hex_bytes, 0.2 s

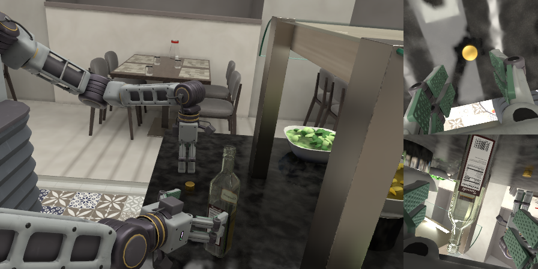R 27 418 562, 56 27 79, -81 -1 58, 112. L -11 490 910, 2 100 -3, 5 -3 -100, 64. Camera 1451, 3 39 92, 100 -8 0

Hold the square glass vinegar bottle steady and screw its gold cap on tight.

8217F78487FA7F37F300288584E8488557CF66A6DA
